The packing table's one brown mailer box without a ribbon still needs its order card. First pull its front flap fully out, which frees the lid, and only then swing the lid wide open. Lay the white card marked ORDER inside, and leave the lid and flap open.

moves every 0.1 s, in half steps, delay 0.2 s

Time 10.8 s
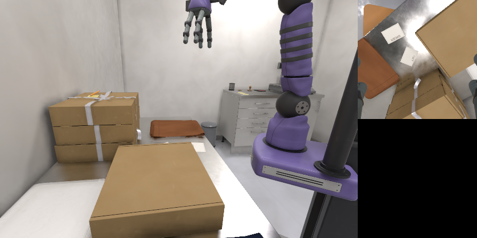C517 R521479416500600500456500410126t518426647i518574647m482574647r482426647e599443415

hold
R500504500
R500516500e500516500
R502532499e500534500
R502544499e502542499
R500548500e503540501
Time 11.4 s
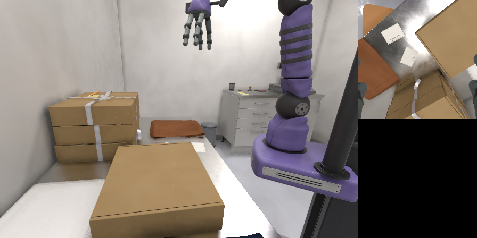C517 R520480416500600500456500410126t518426647i518574647m482574647r482426647e599444415

R500546500e503540501
R501540502e500540500
R500538500e500540500
R500540500e500540500
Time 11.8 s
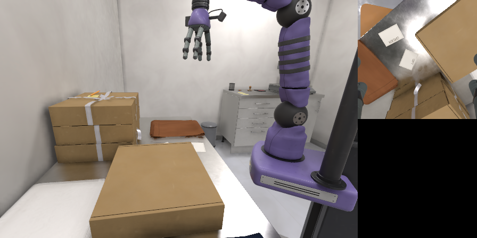C517 R521492416500600500456500410126t518426647i518574647m482574647r482426647e600453415

R500540500e500540500
R500536500e498540501
R500528500e496540500
R500516500e494530499
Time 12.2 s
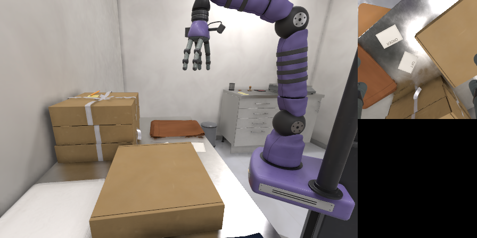C517 R521501416500600500456500410126t518426647i518574647m482574647r482426647e600462415

hold
hold
hold
hold
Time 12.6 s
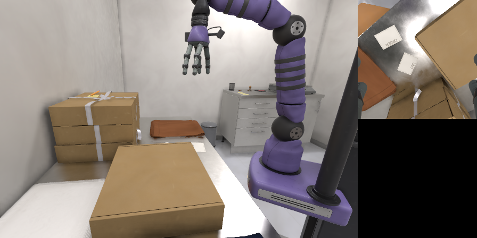C517 R521503416500600500456500410126t518426647i518574647m482574647r482426647e599468415

R492504495500506500500t500501500i500499500m500499500r500501500
R483510487499512503500t500507500i500494500m500494500r500506500
R465520474499524506500t500512500i500488500m500488500r500512500
R449530463499534506500t500511500i500489500m500489500r500511500
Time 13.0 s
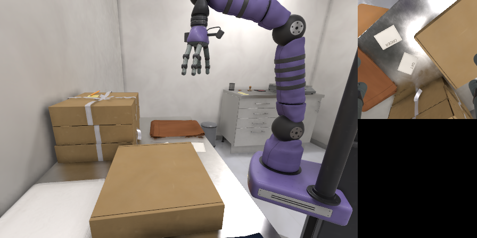C517 R519504415500600500453500412126t518427647i518573647m482573647r482427647e598468415

R433540452497546507500t500509499i500489499m500489499r500511499
R422546445495556508500t500506500i500489500m500489500r500511500
R419548441495558510500t500505500i500491500m500491500r500509500
R419552441495560510500t500505500i500495500m500495500r500505500
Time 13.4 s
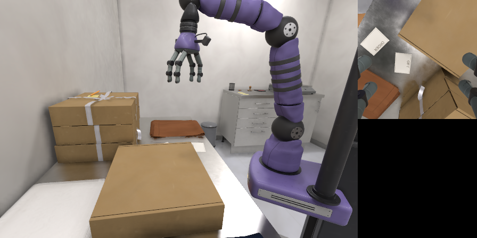C517 R507511407495600499429496429102t518441647i518559647m482559647r482441647e592470413

R423552444492560510500t500506500i500497500m500497500r500503500
R424552446490560511500t500506501i500485500m500485500r500515500
R426552449488560512500t500498500i500499500m500499500r500501500
R429550450487560510500t500500499i500499500m500499500r500501500
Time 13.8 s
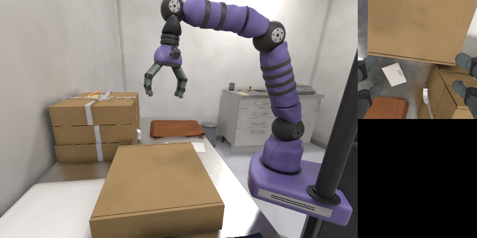C517 R489523394488599498406488468088t518447647i518551647m482551647r482449647e579475408

R432550450486560508500t500500499i500507500m500507500r500493500
R433552452486560508500
R437554454486558511500
R438554456483558510500
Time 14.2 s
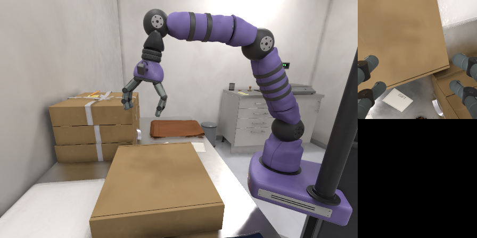C517 R473534383480598497403481514085t518448646i518549647m482549647r482451647e568482402

R441552457480558510500
R443554460480558510500
R447556460480558510500
R449558463479556508500
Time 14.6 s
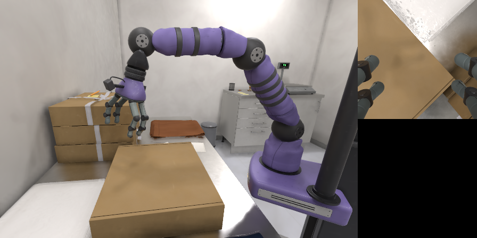C517 R459546373472596495421480557087t518448646i518551647m482551647r482449647e559490395

R450558465477556509500
R454558467476556510500
R460558469476550510500
R464554475479544508500
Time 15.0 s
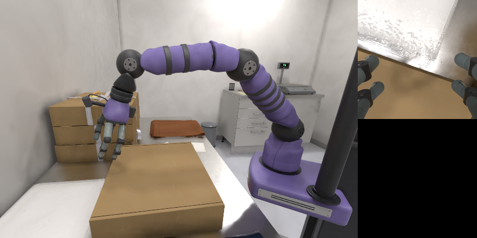C517 R447559365463593494454488588087t518448646i518551647m482551647r482449647e552498389

R475540482485532507500
R487524490490518506500
R495510496
hold
